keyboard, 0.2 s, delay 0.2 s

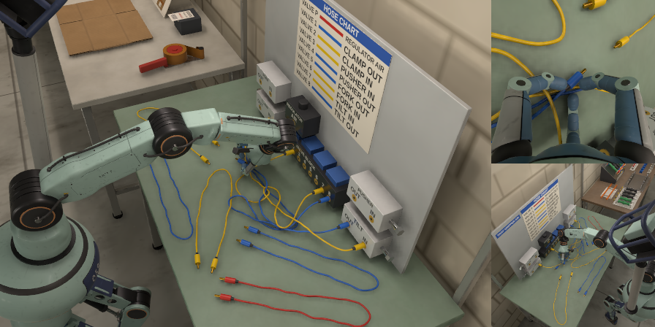R -7 1092 1136, -45 81 38, 27 -29 92, 22, tips 0 -19 133, 16 9 132, -16 9 132. Base. Camera 1105, 0 70 72, 100 0 0

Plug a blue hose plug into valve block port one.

> r1
